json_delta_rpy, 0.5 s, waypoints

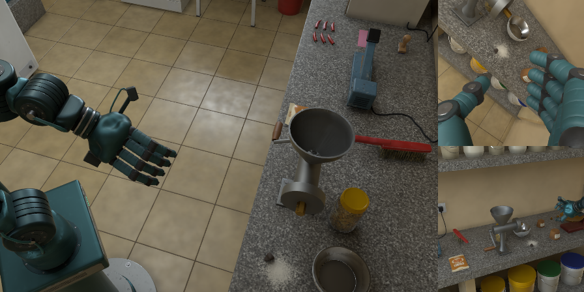R 366 -165 1244, 63 -49 -60, -12 -82 55, 49, tips 0 -37 145, 35 29 147, 12 29 147, -12 29 147, -35 29 147. Camera 282 -603 1867, 28 53 -80, 89 -46 0

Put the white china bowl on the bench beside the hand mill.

{"arm": {"position": {"x": 71.6, "y": -72.6, "z": -81.2}, "rotation": {"roll": -9.2, "pitch": 11.3, "yaw": 6.0}, "grip": 0.27, "thumb": {"thumb_x": 0.0, "thumb_y": 14.7, "thumb_z": -3.5}, "index": {"index_x": 0.0, "index_y": -5.5, "index_z": -1.2}, "middle": {"middle_x": 0.0, "middle_y": -5.5, "middle_z": -1.2}, "ring": {"ring_x": 0.0, "ring_y": -5.5, "ring_z": -1.2}, "little": {"little_x": 0.0, "little_y": -5.5, "little_z": -1.2}}}
